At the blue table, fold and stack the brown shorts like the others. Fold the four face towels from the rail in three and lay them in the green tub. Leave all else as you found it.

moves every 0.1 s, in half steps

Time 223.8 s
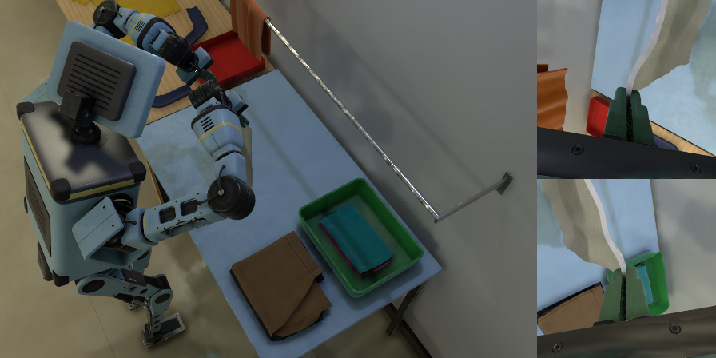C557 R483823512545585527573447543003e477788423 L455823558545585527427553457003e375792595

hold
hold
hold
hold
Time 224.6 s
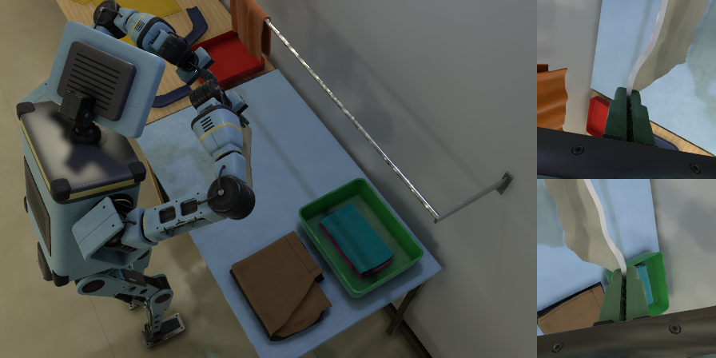C557 R483823512545585527573447543003e477788423 L455823558545585527427553457003e375792595

hold
hold
hold
hold
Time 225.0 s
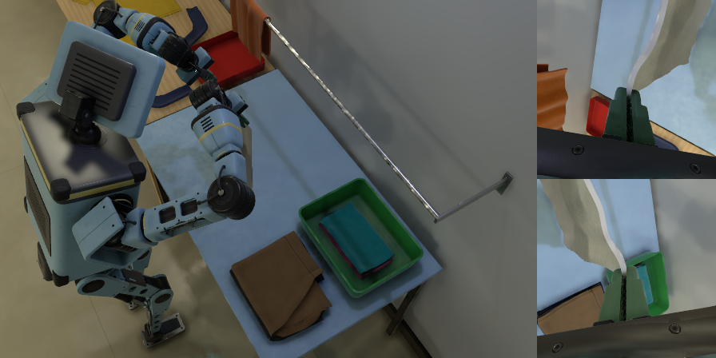C557 R483823512545585527573447543003e477788423 L455823558545585527427553457003e375792595

hold
hold
hold
hold
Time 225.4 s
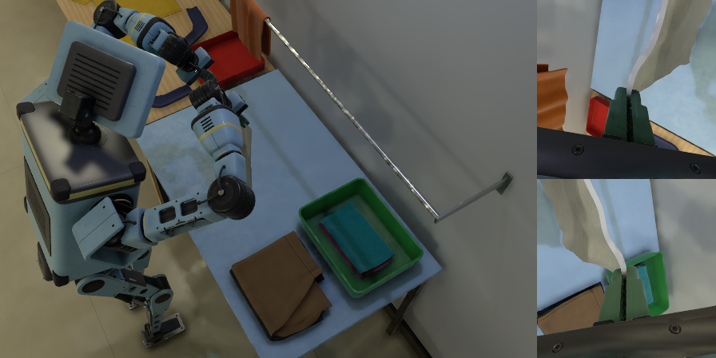C557 R483823512545585527573447543003e477788423 L455823558545585527427553457003e375792595

hold
hold
hold
hold
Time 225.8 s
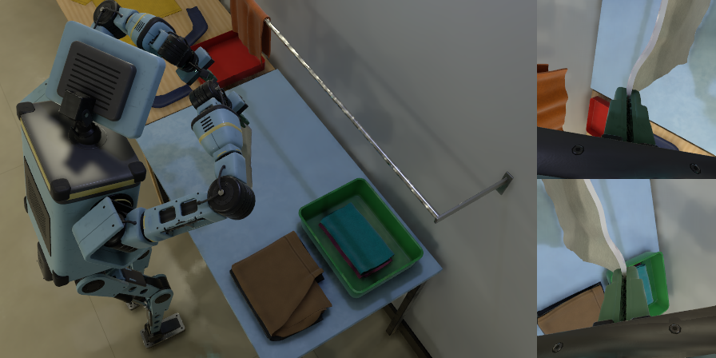C557 R483823512545585527573447543003e477788423 L455823558545585527427553457003e375792595

hold
hold
hold
hold
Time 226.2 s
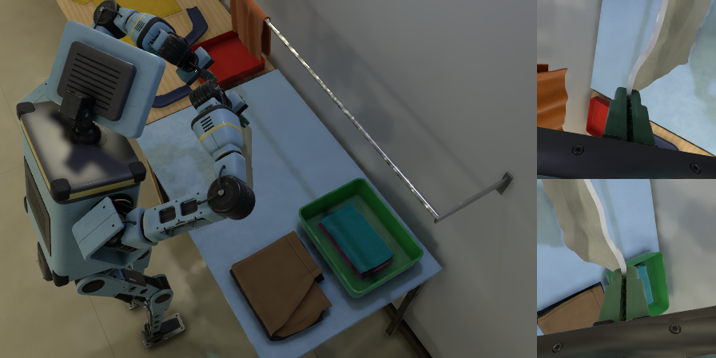C557 R483823512545585527573447543003e477788423 L455823558545585527427553457003e375792595

hold
hold
hold
hold
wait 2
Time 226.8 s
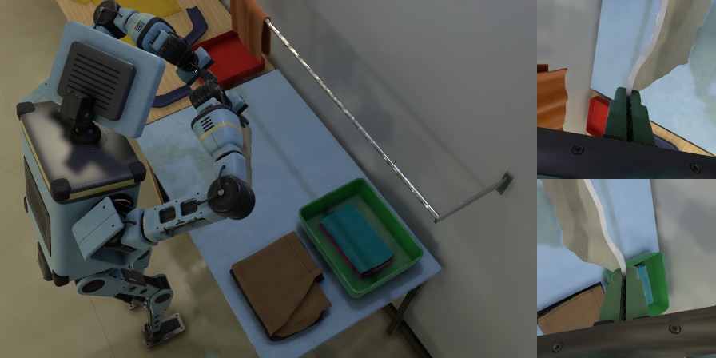C557 R483823512545585527573447543003e477788423 L455823558545585527427553457003e375792595

hold
hold
hold
hold
R500518500501500498500 L500518500501500498500
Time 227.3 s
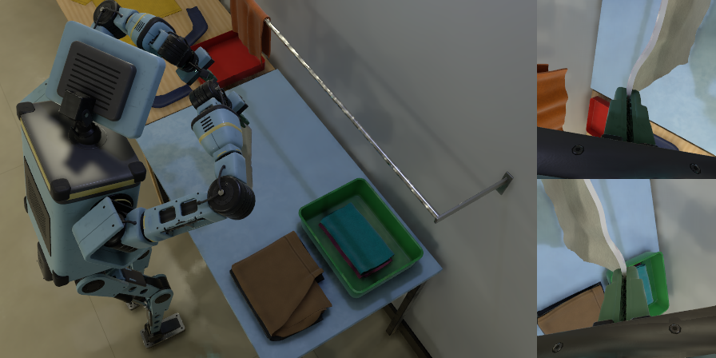C557 R483823512546585527573447543003e477788423 L455823558546585527427553457003e375792595

R500538500505500494500 L500536500503500495500e495510506
R500548500504500493500 L500544500505500494500
R502546501504500493500 L504540501504500493500
R515538510504500493500 L517536508504500493500
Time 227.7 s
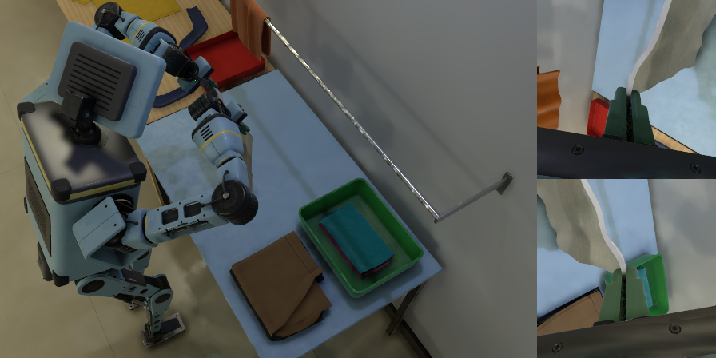C557 R483833512550582529571442541003e479792423 L456832558549582529430557458003e375795597

R530534518503500495500 L528534519505500494500
R538530522504500493500 L536530523504500493500
R538530522504500493500 L538530522504502493500
R537528520504500493500e504512505 L537528520504502493500
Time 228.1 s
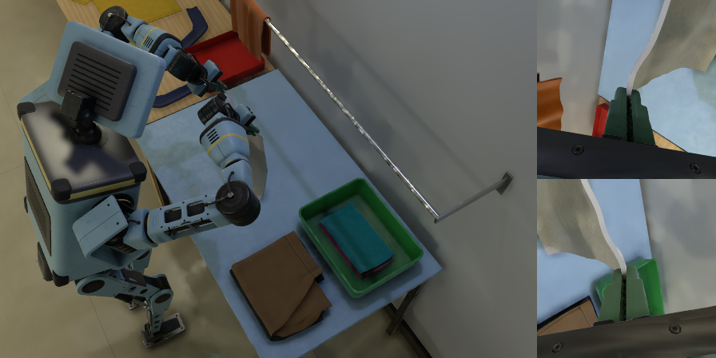C557 R491840517553579531568438540003e481797425 L464839563553579531432561460003e377800597

R537528520504500493500 L537530520504500493500
R535532519504500493500 L535532519504500493500
R533542520505500494500 L533540520504500493500
R533538520505500494500 L533538520504500493500
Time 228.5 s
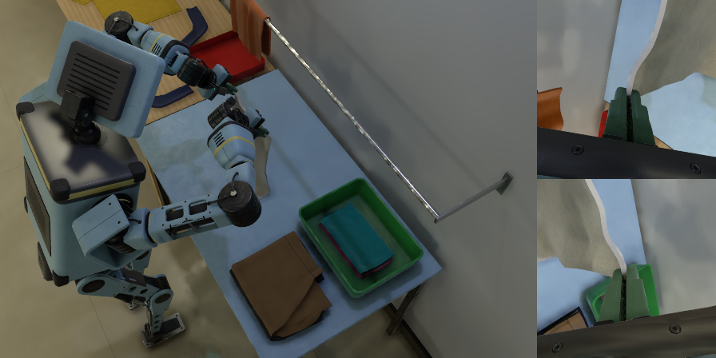C557 R499848522557575533565434538003e482801427 L472847568557575534435566462003e380805597

R533536520504500493500 L533538520503500495500
R535538519504500493500 L533538520503500495500
R535538519503500495500 L532538518504500493500e512520497
R532538518503498495500 L532538518504500493500e513518494
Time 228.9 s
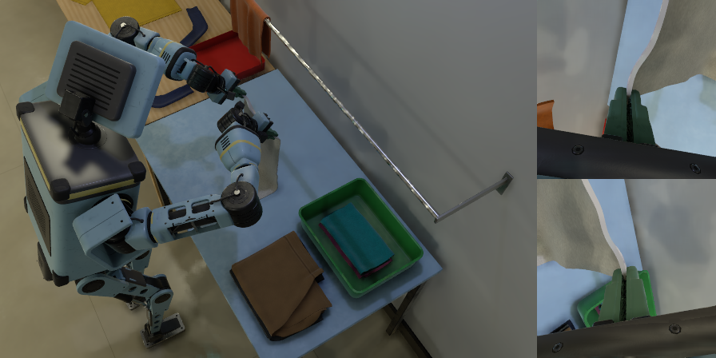C557 R507856526560572535562431536003e483807430 L479855572560572535438569463003e383810596

R532538518504498493500 L533538520503500495500
R533538520504500493500 L533538520503500495500
R533540520505500494500 L533540520504500493500
R533538520505500494500 L533538520504500493500
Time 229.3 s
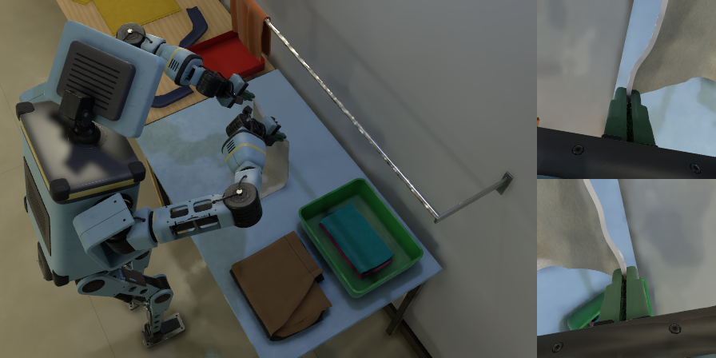C557 R514865530562569537559427535003e483813433 L487864577562569537441573465003e386816595

R530536516503500495500 L530536516503500495500
R519522509 L517522510
R507504502501500498500 L506506505501500498500
R498498501
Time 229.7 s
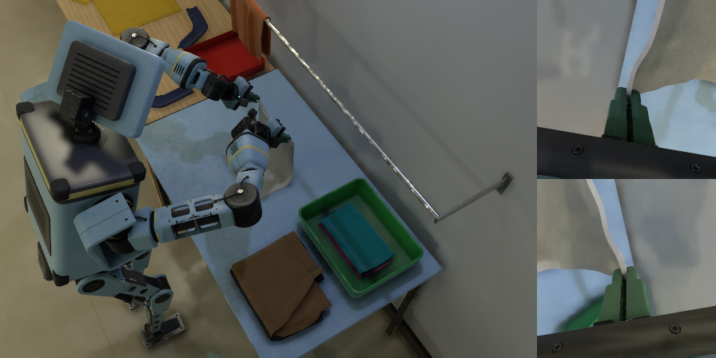C557 R517868532564567538558426534003e483817436 L490868578564567538442574466003e388819593

hold
hold
hold
R482500489e502490491 L480500489
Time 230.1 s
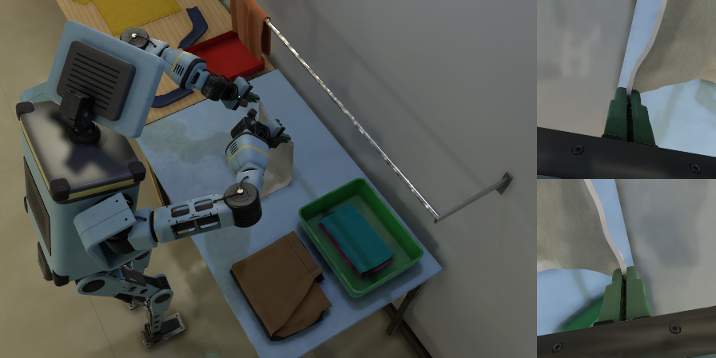C557 R517869532564567538558426534003e483817436 L490868578564567538442574466003e388819594

R462502478 L462500478
R455500474 L455500474
R455500474 L455502474e482492511
R455502475 L455504475
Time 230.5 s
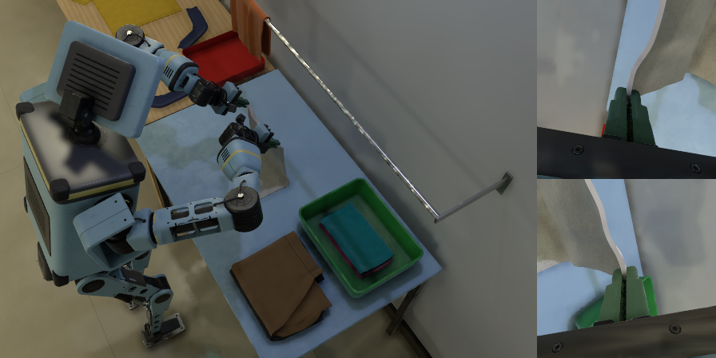C557 R507869526564567538558426534003e484816431 L480868572564567538442574466003e384819596

R457506475 L457504475
R460518476 L460516476
R462528478 L462528476
R463532480 L462534478499500502500
